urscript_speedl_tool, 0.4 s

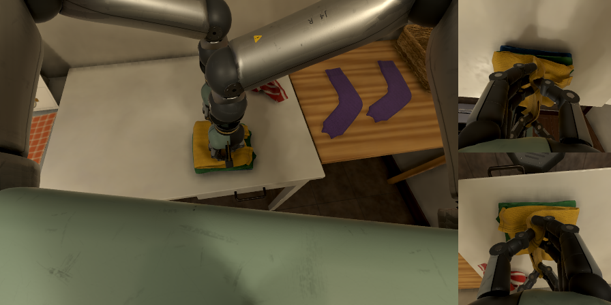R -9 547 267, -3 100 4, -99 -2 -16, 1, tips 0 -6 142, 23 4 144, 0 13 147, -23 5 144. L -33 551 396, 0 100 -6, 99 1 17, 1, tips 0 7 143, 23 -6 145, 0 -12 146, -23 -4 144. Base. Head 6 64. Camera 1496, 0 90 43, 100 0 0

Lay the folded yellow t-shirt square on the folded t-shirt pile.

speedl(in_tool([0.001, -0.013, 0.005, -0.20, -0.01, 0.01]), a=5) # right
rq_move(255) # right
set_thumb([0.000, 0.000, 0.000]) # right
set_index([0.000, 0.000, 0.000]) # right
set_middle([0.000, 0.000, 0.000]) # right
set_ring([0.000, 0.000, 0.000]) # right
speedl(in_tool([-0.002, 0.014, 0.005, 0.16, 0.00, -0.01]), a=5) # left
rq_move(255) # left
set_thumb([0.000, 0.000, 0.000]) # left
set_index([0.000, 0.000, 0.000]) # left
set_middle([0.000, 0.000, 0.000]) # left
set_ring([0.000, 0.000, 0.000]) # left
set_base([0.000, 0.000, 0.000])
set_head([0.00, 0.00])
